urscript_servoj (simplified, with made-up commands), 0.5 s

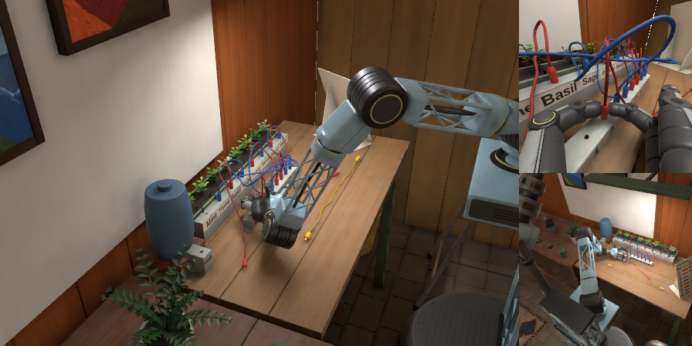R joints -43 67 -9 89 100 -73 65, 791 198 855, 59 -79 -19, -80 -60 -1, 6, tips 0 -17 157, 30 102 174, 0 12 159, -30 106 172. Torso joints 509. Base. Camera 168 1403 1750, 40 -76 -51, -90 -44 -3
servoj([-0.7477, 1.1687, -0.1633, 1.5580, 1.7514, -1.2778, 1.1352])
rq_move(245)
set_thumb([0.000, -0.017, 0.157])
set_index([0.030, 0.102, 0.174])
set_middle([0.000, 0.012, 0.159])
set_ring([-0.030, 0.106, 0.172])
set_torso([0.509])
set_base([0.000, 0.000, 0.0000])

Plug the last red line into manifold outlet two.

servoj([-0.7465, 1.1909, -0.1612, 1.5478, 1.7499, -1.2758, 1.1432])
rq_move(255)
set_thumb([0.000, -0.005, 0.150])
set_index([0.030, 0.108, 0.170])
set_middle([0.000, -0.008, 0.147])
set_ring([-0.030, 0.108, 0.171])
set_torso([0.508])
set_base([0.000, 0.000, -0.0004])
